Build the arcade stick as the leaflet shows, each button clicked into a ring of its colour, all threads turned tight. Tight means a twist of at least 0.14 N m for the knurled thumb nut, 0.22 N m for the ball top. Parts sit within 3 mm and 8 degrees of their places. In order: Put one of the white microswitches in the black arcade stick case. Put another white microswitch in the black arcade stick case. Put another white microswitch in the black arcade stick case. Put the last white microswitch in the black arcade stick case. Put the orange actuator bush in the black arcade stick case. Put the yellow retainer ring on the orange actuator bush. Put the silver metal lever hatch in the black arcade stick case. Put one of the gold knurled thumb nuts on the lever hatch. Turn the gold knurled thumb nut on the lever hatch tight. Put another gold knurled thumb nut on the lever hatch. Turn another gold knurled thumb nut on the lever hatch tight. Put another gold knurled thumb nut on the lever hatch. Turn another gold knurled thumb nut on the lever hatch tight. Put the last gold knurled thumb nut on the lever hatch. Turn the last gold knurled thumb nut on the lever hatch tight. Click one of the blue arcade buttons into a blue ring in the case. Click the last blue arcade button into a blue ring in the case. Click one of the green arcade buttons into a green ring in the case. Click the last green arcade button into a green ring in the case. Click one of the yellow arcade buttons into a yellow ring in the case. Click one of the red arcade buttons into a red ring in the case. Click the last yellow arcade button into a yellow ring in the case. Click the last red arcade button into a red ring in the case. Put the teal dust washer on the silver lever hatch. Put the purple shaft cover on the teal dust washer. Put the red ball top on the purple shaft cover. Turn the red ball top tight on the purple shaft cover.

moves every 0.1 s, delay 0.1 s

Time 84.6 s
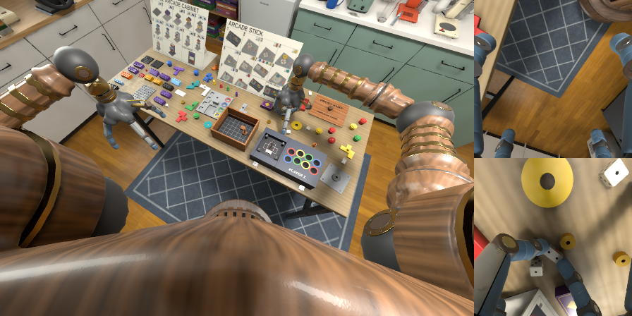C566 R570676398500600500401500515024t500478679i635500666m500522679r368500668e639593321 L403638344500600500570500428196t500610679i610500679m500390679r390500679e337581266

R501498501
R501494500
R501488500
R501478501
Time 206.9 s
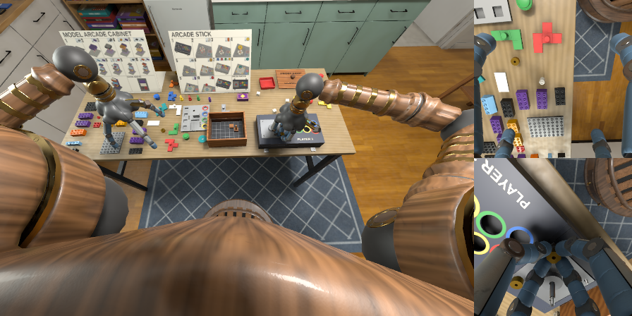C566 R558662356497600503400497503015t500484679i518501678m500519679r483500679e652584309 L400637346500600500570500428196t500610679i610500679m500390679r390500679e334581269

R499501503498549502500
R499501503499549501500e499518493
R499501503499549501500
R499501503499549502500i485500492m498483490r515501492e498519491
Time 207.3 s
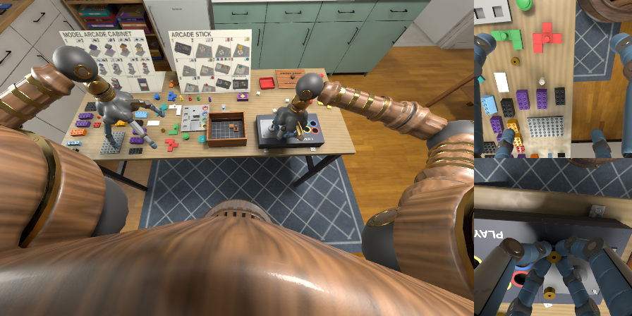C566 R558662356497600503428496569015t500484679i518500679m501518679r483500679e651593307 L400637346500600500570500428196t500610679i610500679m500390679r390500679e334581269

R499501503499549502500
R499501503499549501500
R499501503499550501500e495523491
R499501503499551502500
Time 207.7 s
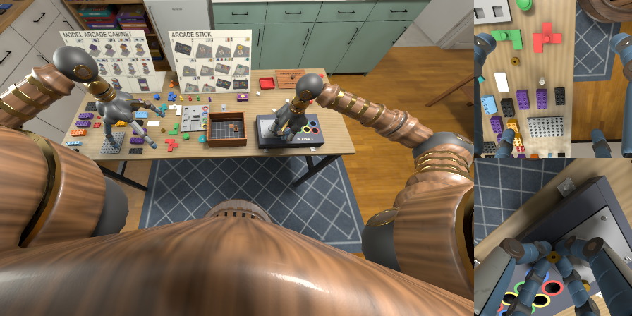C566 R558662356497600503494497600015t500483679i518500679m501518679r483500679e649604304 L400637346500600500570500428196t500610679i610500679m500390679r390500679e334581269

R500501503499551502500e493525490
R500501503499551501500
R500501503499551501500e490525490
R500501503499552501500
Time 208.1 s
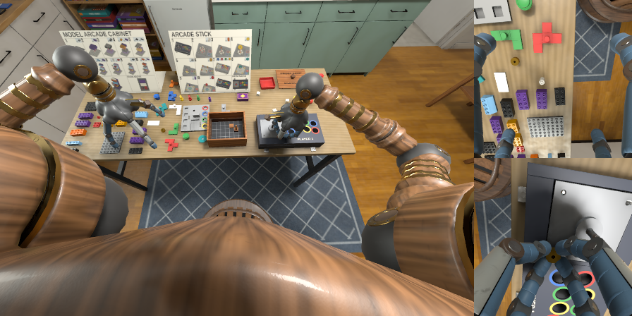C566 R558662356497600503565500576015t500483680i518500679m500518679r483500679e645614301 L400637346500600500570500428196t500610679i610500679m500390679r390500679e334581269

R500502503499552501500e486527489
R500502503499553501500i486500493m499485492
R500502503499543501500e487523491
R500502503500522500500
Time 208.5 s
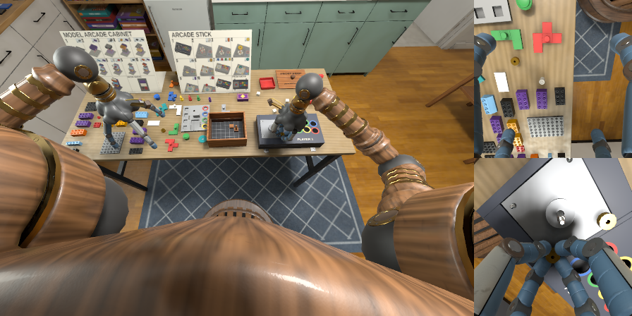C566 R558662357496600502600504499015t500483680i517500679m500518679r483500679e637629296 L400638346500600500570500428196t500610679i610500679m500390679r390500679e335581269

R500502502
hold
R500502502500500500500
hold
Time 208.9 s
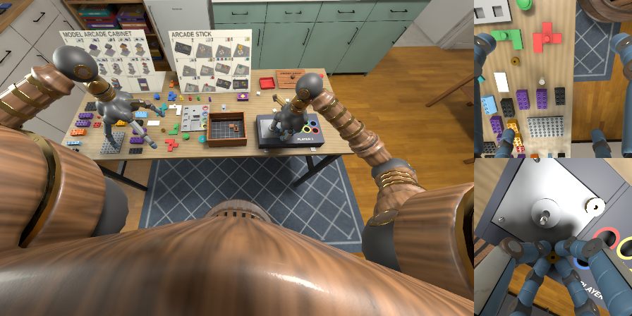C566 R558662357497600503599503488015t500483680i517500679m499518679r482500679e636630296 L400637346500600500570500428196t500610679i610500679m500390679r390500679e335581269

hold
R500502501500500500500
hold
hold
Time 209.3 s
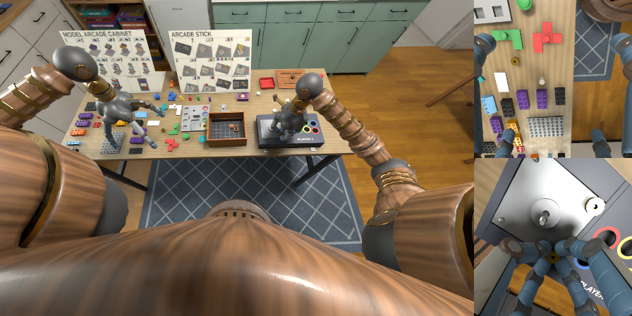C566 R558662356497600502599504487015t500483680i517500679m500518679r483500679e636630296 L400637346500600500570500428196t500610679i610500679m500390679r390500679e335581269

hold
R500501502501498500500t500508496i491500495m500490495r510501495e506494499
R500501502501497500500t500502499i498500499m500498499r502500499e510489501
R500502502501497500500t500499500i501500500m500501500r499500500e511487501
R500502502500497500500t500499500i502500500m500501500e510486501
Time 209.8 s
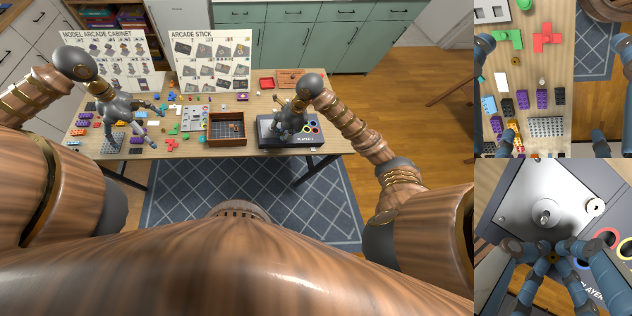C566 R558662357497600503599504489017t500482680i518500679m499518679r482499680e638627297 L400637346500600500570500428196t500610679i610500679m500390679r390500679e334581269

R500502502500497500500t500498500i502500500m500502500r498501500e510486501
R500501502500496500500t500498500i503500500m500502500r498501500e510485502
R500495502500494500500t500493499i507500500m500506499r494501499e513478506
R500490502500490500500t500494499i505500500m501505500r493501499e518466510
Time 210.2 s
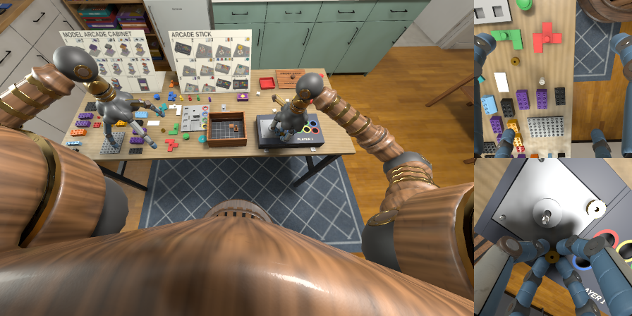C566 R558661357497600503600503495023t500478680i522500679m499521679r478500680e643619300 L400637346500600500570500428196t500610679i610500679m500390679r390500679e334581269

R499492500501481499500t500496499r495501499e518462510
R499498500501473499500r498500500e514470506
R499501501500470500500m500501500
R499502501500466500500r501500500
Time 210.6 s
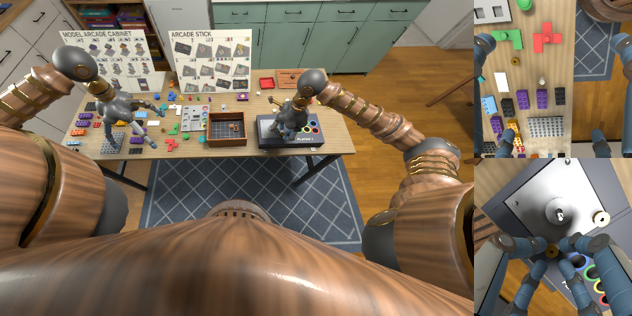C566 R558658357497600503595502530031t500474679i525500679m500525679r474500679e648606304 L400637346500600500570500428196t500610679i610500679m500390679r390500679e334581269

R499501501501459499500e509479502
R499501501502453498500
R499501501502451499500e507475504
R499501502501450499500
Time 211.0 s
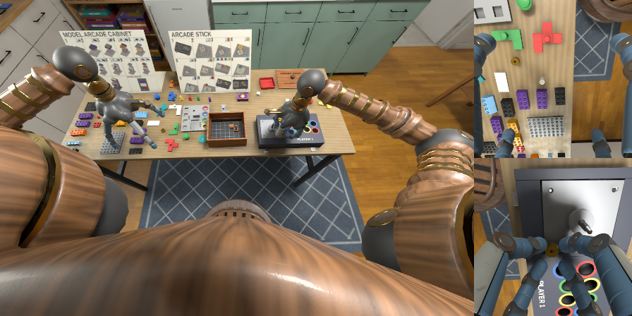C566 R558658357497600503555499583032t500474679i525500679m500525679r475500679e650597306 L400637346500600500570500428196t500610679i610500679m500390679r390500679e334581269

R500501502501450499500
R500502501501451499500e505477503
R499502501501451498500
R499501501502451498500
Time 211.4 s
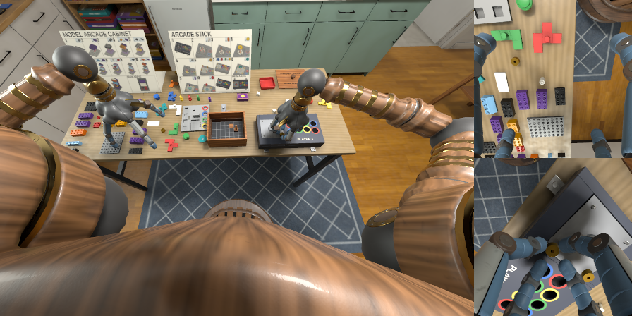C566 R558659357497600503483497598032t500474679i525500679m500525679r475500679e652588308 L400637346500600500570500428196t500610679i610500679m500390679r390500679e334581269

R499501501501452499500e504480502
R500501501501453499500
R500501502502453499500e504478501
R499501501501452498500
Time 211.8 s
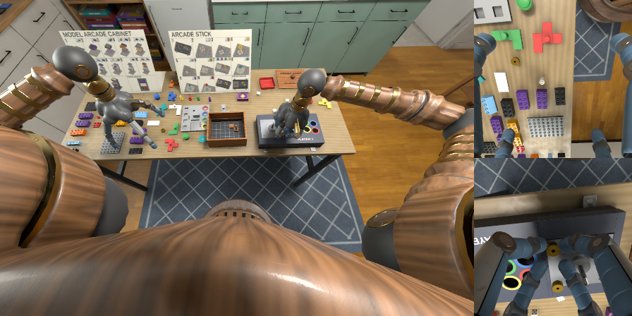C566 R558658357497600504422495562032t500474679i525500679m500525679r475500679e653580310 L400637346500600500570500428196t500610679i610500679m500390679r390500679e334581269

R499501501501452498500
R499501502501453499500e501482502
R500502501501453499500
R499502501502452499500e501482501
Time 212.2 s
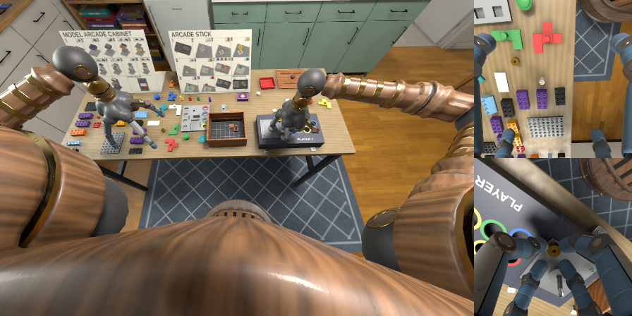C566 R558659357497600503400497495032t500474679i525500679m500525679r475500679e653573312 L400637346500600500570500428196t500610679i610500679m500390679r390500679e334581269

R499501501502452499500
R500500501502453498500
R499501501501453498500e500483502
R499502501501452498500
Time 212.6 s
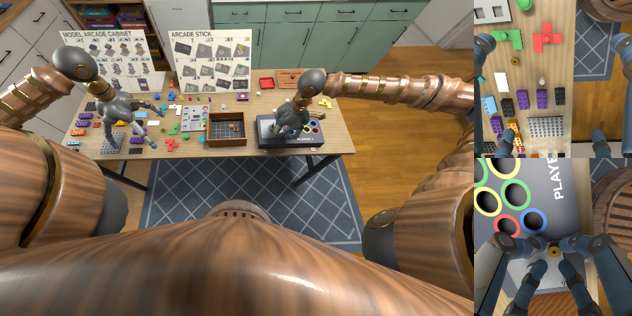C566 R558658357497600503429500430032t500474679i525500679m500525679r475500679e652567314 L400637346500600500570500428196t500610679i610500679m500390679r390500679e334581269

R499502501501452499500e500481501
R499501501501453499500
R500501501502453499500
R500503502502452499500
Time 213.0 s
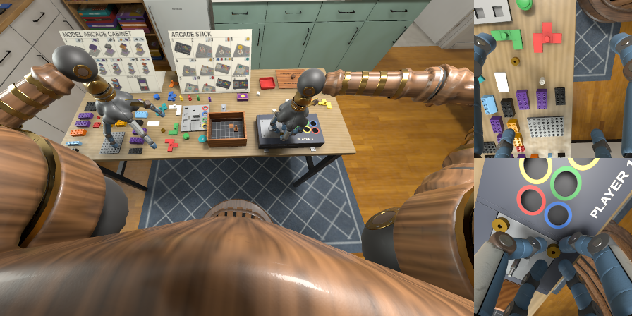C566 R558658356497600503493503400032t500474679i525500679m500525679r475500679e651561315 L400637346500600500570500428196t500610679i610500679m500390679r390500679e334581269

R500505502502452498500e499486501
R499508501501459499500t500501500i499500500m500499500e499487501
R499509501500477499500t500504498i494500497m500494497r505500497
R499508501500493500500t500503500i496500500m500497500r503500500
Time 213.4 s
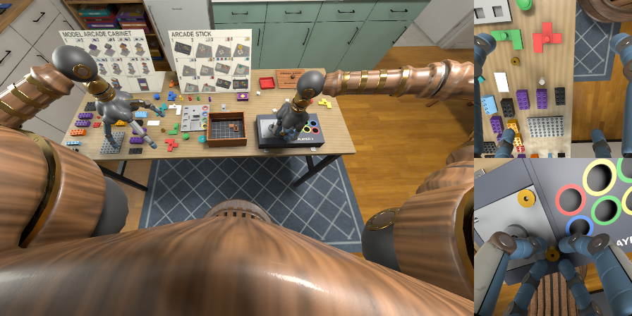C566 R558660357497600503547504412029t500475679i524500679m500524678r475500678e650557316 L400637346500600500570500428196t500610679i610500679m500390679r390500679e334581269

R499505501500500500500t500508500i492500500m500492500r508500500
R500503501500502500500t500509501i493500501m500492501r509500502
Rt500505500i496500500m500496500r504500500
Rt500501499i498500499
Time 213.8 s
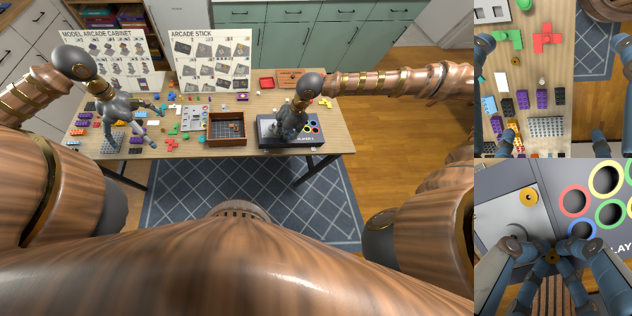C566 R558661357497600503547504412018t500481680i518500680m500519680r480500680e650558317 L400637346500600500570500428196t500610679i610500679m500390679r390500679e334581269

Rt500505496i492500495m500493495r508500494
R499502502t500509494i487500492m500487492r513500492
R499502502500502500500t500511494i485500491m500485491r516500491
R499501502500507500500i486500492
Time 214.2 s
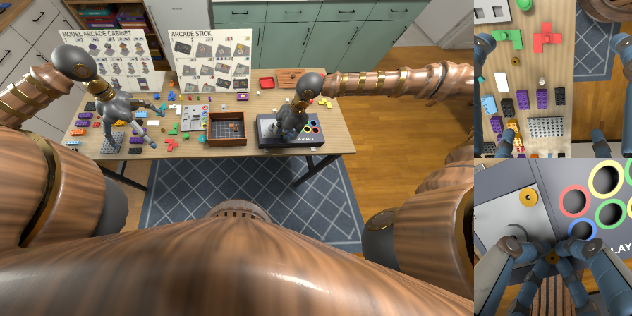C566 R558662357497600503546504411016t500482678i517500678m500518678r481500678e650558316 L400637346500600500570500428196t500610679i610500679m500390679r390500679e334581269

R499501502500516500500t500507497i490500495m500489495r512499494
R500501501499531501500t500506497i491500496m500490495r511499495
R500501501498543502500t500507496i489499494m500488494r513499493
R499501502498547501500t500509495i487499493m500486493r515500492e504509495
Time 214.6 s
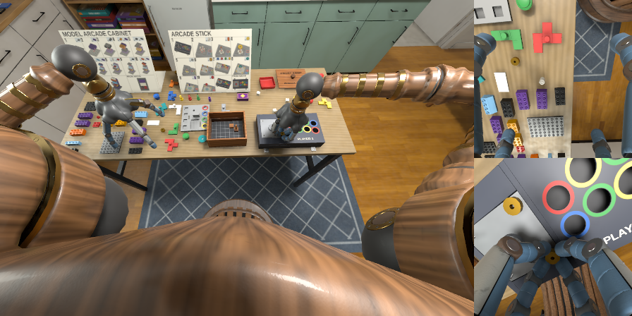C566 R558661356496600503505503400016t500482679i517500678m500518678r481500679e651563315 L400637346500600500570500428196t500610679i610500679m500390679r390500679e334581269

R499501502499548501500m500485492
R499501502499548501500e504511494
R499501502498548501500m499485492
R499501502498547501500i487500493e504511494
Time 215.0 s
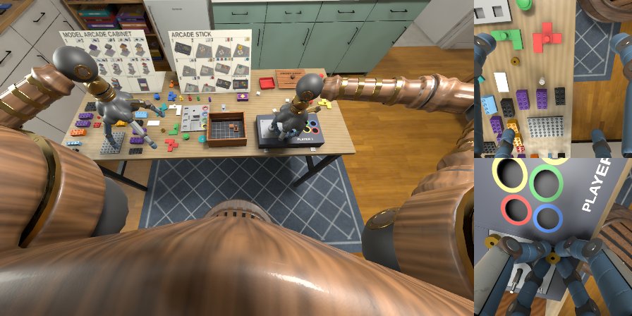C566 R558662357497600503445501417016t500483678i517500678m500518679r481501679e652567314 L400637346500600500570500428196t500610679i610500679m500390679r390500679e334581269

R499501502499547501500
R499501502499548501500
R499501503499548502500e503513493
R499501503499548502500
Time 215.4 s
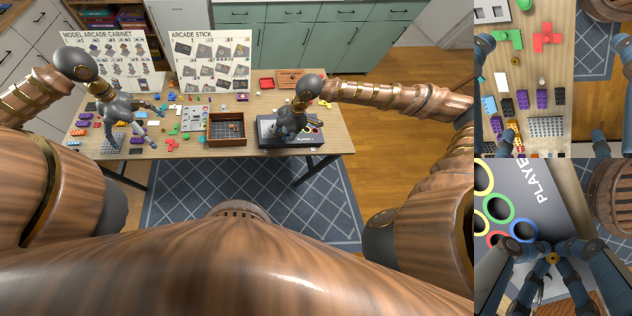C566 R558662356497600503402497483016t500483678i517500678m500519679r481500678e652577312 L400637346500600500570500428196t500610679i610500679m500390679r390500679e334581269

R499501503499548501500
R500501503498548501500e502515493
R500501503498549502500
R500501503499550501500
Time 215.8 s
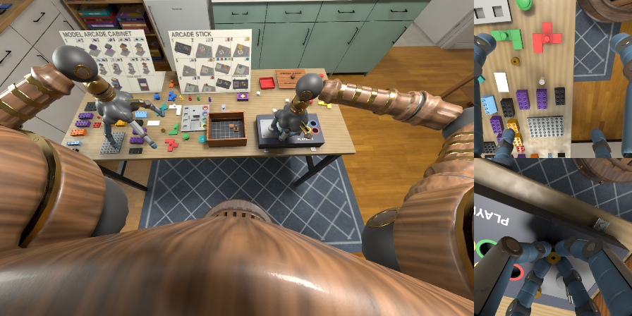C566 R558662356497600502415496553016t500483678i517500679m501518679r482500678e652585309 L400637346500600500570500428196t500610679i610500679m500390679r390500679e334581269

R500501503499550501500e500519492
R500501503499550501500
R500501503499550501500i485500492e500519491
R500501503499550502500
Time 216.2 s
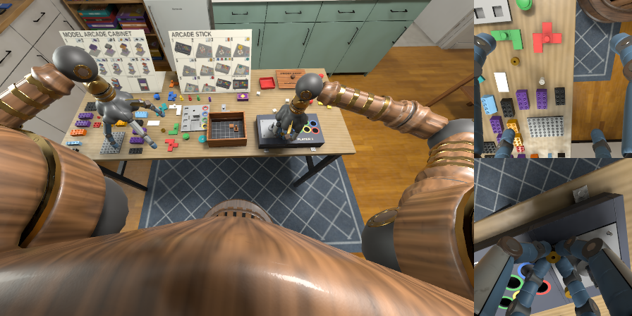C566 R558662356497600503475497597016t500483678i518500679m500518679r482500678e651594307 L400637346500600500570500428196t500610679i610500679m500390679r390500679e334581269

R500502503499550502500e498521490
R500502503499550501500
R500501503499550501500
R500501502499550501500e495523490
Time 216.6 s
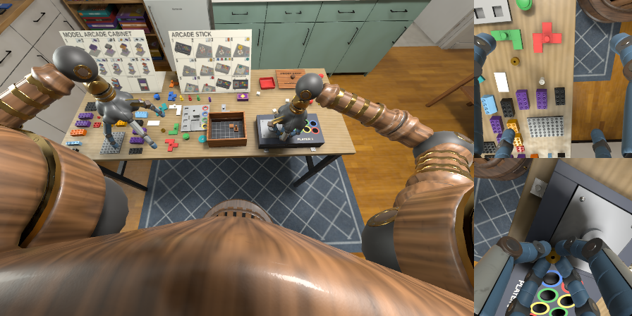C566 R558662357497600503548499588016t500482678i517500679m500517678r482499678e649605304 L400637346500600500570500428196t500610679i610500679m500390679r390500679e334581269

R500502502499550501500
R500502502499549501500e493524490
R500501502499550501500
R500502502498551501500r513502493e489526490
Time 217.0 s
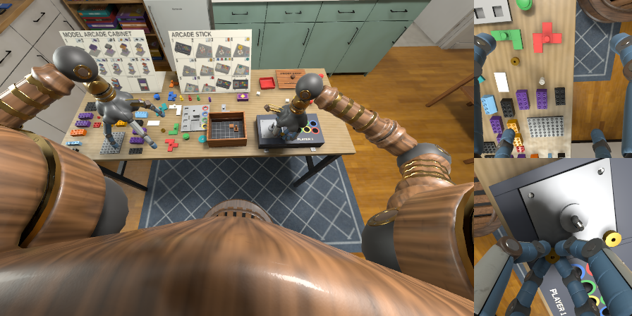C566 R558662357497600503595502531016t500482679i517500679m500517678r482499678e644616300 L400637346500600500570500428196t500610679i610500679m500390679r390500679e334581269

R500502502499545501500
R500502502500526500500
hold
R500502502500501500500
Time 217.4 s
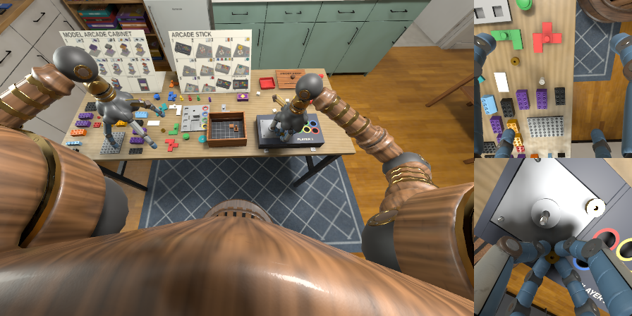C566 R558662357497600503599503488016t500482679i517500679m500517678r482500678e641622298 L400637346500600500570500428196t500610679i610500679m500390679r390500679e334581269

hold
Rt500506497i491500495m500491496r509501496e505496499
R500502502500498500500t500502499i498500499m500498499r502500499e507491500
R500502502500497500500t500499500i501500500m500501500r499500500e509487501
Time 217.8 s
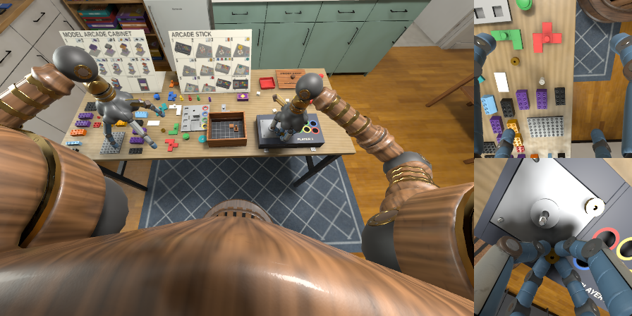C566 R558662357497600503599503488016t500481679i517500679m500517678r481499678e641622299 L400637346500600500570500428196t500610679i610500679m500390679r390500679e335581269

R500502501500497500500t500499500i502500500m500502500r499500500e510486501
R500502501501497500500t500498500i502500500m501502500r498501500e508487501
R499502501501497500500t500498500i502500500m500503500r498501500e506492499
R499500501500496500500t500495499i506500500m501506500r494501500
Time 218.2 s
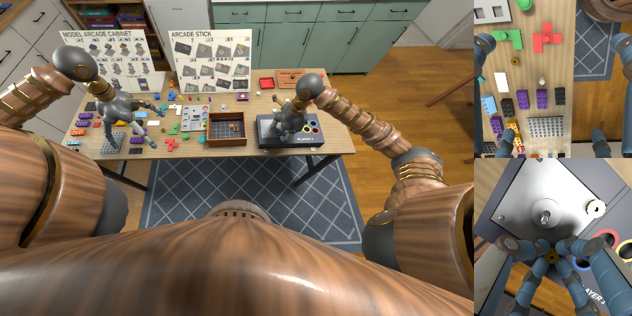C566 R558662357497600503600503492021t500479679i519500679m500519678r479499678e644616300 L400637346500600500570500428196t500610679i610500679m500390679r390500679e334581269

R499494501500494500500r493502500e505490502
R499490501500487500500t500497500i505500500r496501501e510478506
R499493501501470499500e512472507
R499499501501456499500r501500500e511473505
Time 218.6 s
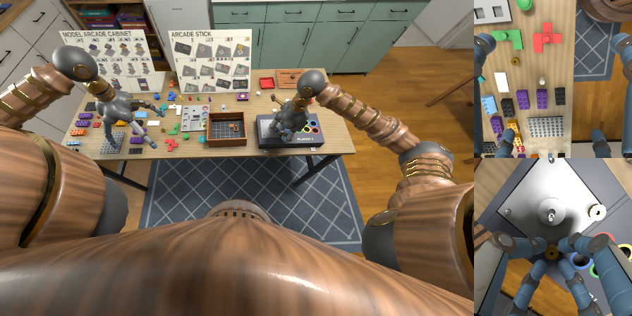C566 R558659357497600503600503509030t500475679i524500679m500524678r473500679e646611302 L400637346500600500570500428196t500610679i610500679m500390679r390500679e334581269

R499501501501451499500
R499501501501451499500e509475504
R499502501501450498500
R500501502501450498500
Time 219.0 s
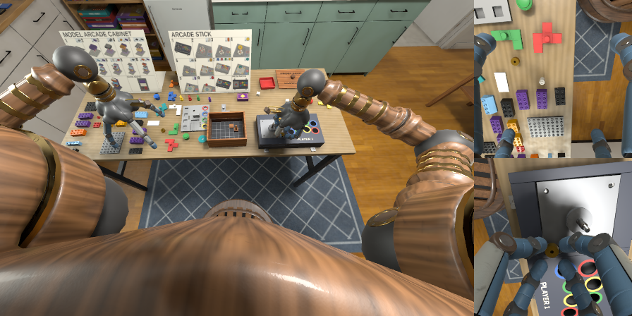C566 R558659357497600503561499580031t500474679i525500679m500525678r475500679e650598306 L400637346500600500570500428196t500610679i610500679m500390679r390500679e334581269

R500501501501451499500e508476502
R499501501501451499500
R499501501502450499500
R499502502502450499500e505478502
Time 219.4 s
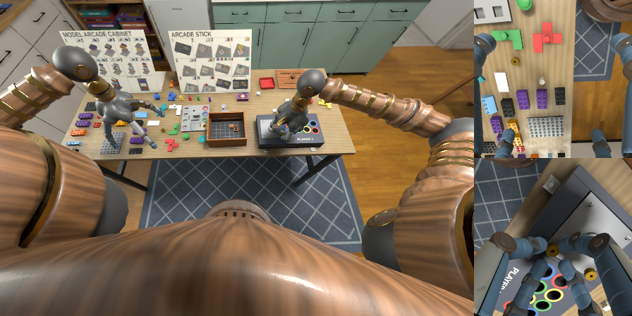C566 R558659357497600503490496599031t500474679i525500679m500525678r475500679e652589308 L400637346500600500570500428196t500610679i610500679m500390679r390500679e334581269

R500501501501451499500
R500501501501451498500
R499501502501452498500e504478503
R499502501501452499500
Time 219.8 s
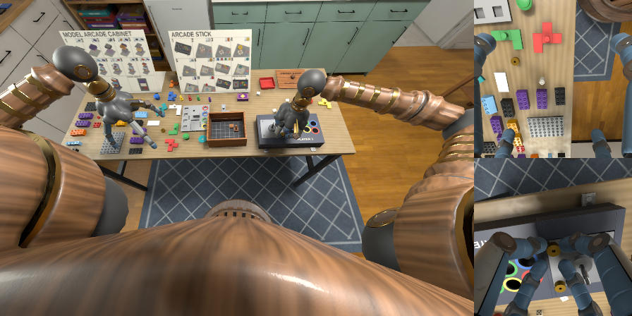C566 R558659357497600503431496572031t500474679i525500679m500525678r475500679e653583309 L400637346500600500570500428196t500610679i610500679m500390679r390500679e334581269

R499501501501453499500
R499501501502453499500e501480502
R499501501502452498500
R499501501501452498500
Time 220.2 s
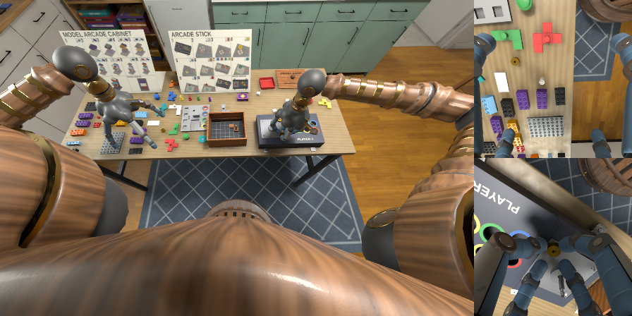C566 R558659357497600503400497500031t500474679i525500679m500525678r475500679e653573312 L400637346500600500570500428196t500610679i610500679m500390679r390500679e334581269

R499501501501453499500e501482501
R500501502501453499500
R500502501502453499500
R499502501502453498500e499483502
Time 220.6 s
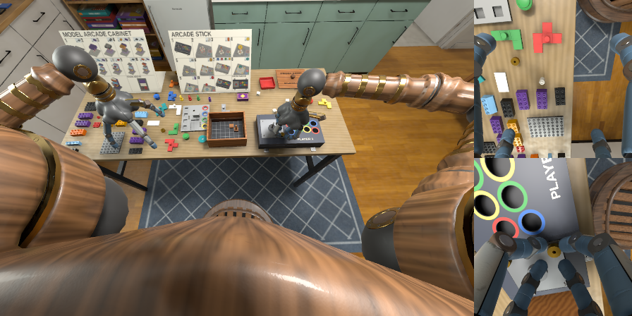C566 R558659357496600503425499434031t500474679i525500679m500525678r475500679e652567313 L400637346500600500570500428196t500610679i610500679m500390679r390500679e334581269

R499501501502452498500
R499501502501452498500
R499502501501453499500e500484500
R500502501501453499500
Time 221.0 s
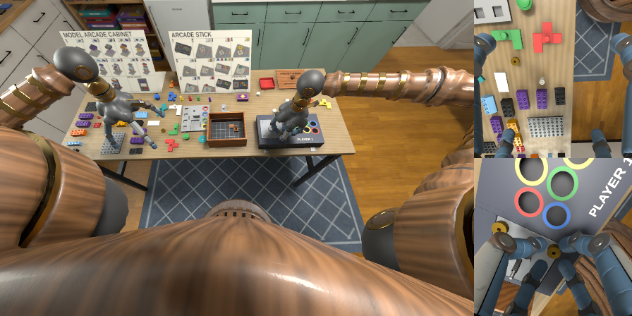C566 R558659357497600503487502401031t500474679i525500679m500525678r475500679e651561315 L400638346500600500570500428196t500610679i610500679m500390679r390500679e334581269

R500504501502452499500
R499507501502455499500t500502500i499500500m500499500r502500500
R499508501501471499500t500504498i494500497m500495498r505500498e500492500
R499509502500489499500t500502500i498500500m500499500r501500500e499496501
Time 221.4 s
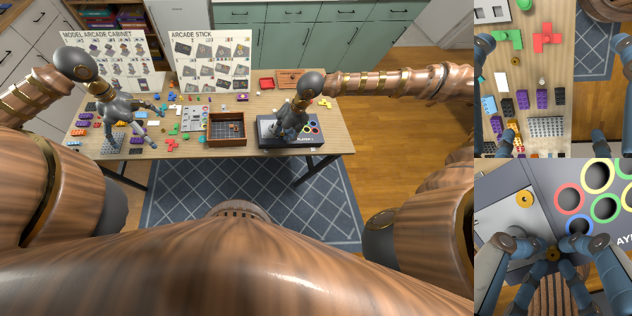C566 R558661357497600503547505412028t500476679i524500678m500524678r476500678e650558316 L400637346500600500570500428196t500610679i610500679m500390679r390500679e334581269

R500506502500499500500t500506501i494500501m500495501r505500501e500497499
R500503501500502500500t500509501i492500501m500492501r509500501e504498496
R500502501500502500500t500507496i490500495m500490495r510500495e502499497
Rt500514490i479500486m500479486r523500485e501499498
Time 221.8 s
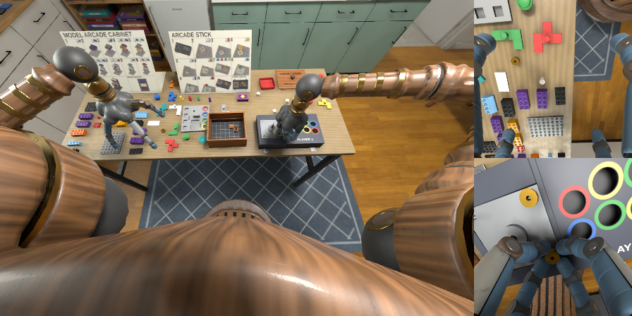C566 R558662357497600503547504412017t500482680i518500679m501519679r480500680e650559317 L400637346500600500570500428196t500610679i610500679m500390679r390500679e334581269

Rt500522483i470500477m499469476r533500475
Rt500522486m498470479
R499500501500501500500t500519488i475501483m497473482r530500480
R499500501500506500500t500513492i483502489m497480488r522500487
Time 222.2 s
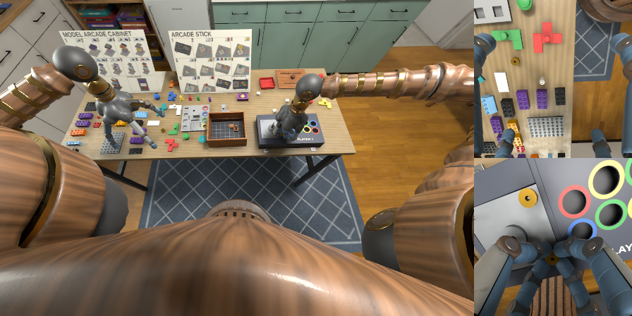C566 R558663357497600503546504412014t500483677i516499676m502517676r481500677e650559316 L400637346500600500570500428196t500610679i610500679m500390679r390500679e334581269

R499500501500512500500
R499500501499526501500m496480488
R499500501498540501500i482501489r523500486e505505495
R499500502498546501500t500516491i479501487m496476485r526500484
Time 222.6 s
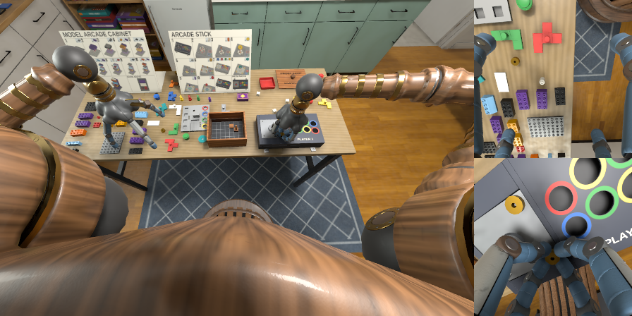C566 R558663356496600503518503402015t500483677i516499676m502518677r481500678e650561316 L400637346500600500570500428196t500610679i610500679m500390679r390500679e334581269

R499500502499547501500t500518488i475501483m496472481r530500480
R499500502499548501500t500520487i473501481m496470479r532500478
R499500502499548501500e504511494
R499500502499547501500
